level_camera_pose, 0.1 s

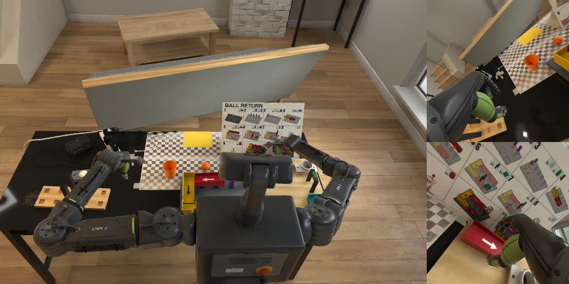R 382 1178 1075, 1 100 -1, -4 1 100, 62, tips 15 8 124, 24 85 125, 6 85 125, -10 40 66, -22 39 59. L -306 1020 815, 0 100 1, 4 1 -100, 19, tips 15 -23 124, 15 -70 125, 7 -43 74, -10 -40 66, -22 -39 59. Base. Camera 1247, 3 71 70, 100 -5 0
R595795519501600499496501600062t500500500i500500500m500500500r500500500l500500500 L424755454500600501504501400019t500500500i500500500m500500500r500500500l500500500 B500500500

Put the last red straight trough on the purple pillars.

R594799519l500500499 Lt500500499i500500501
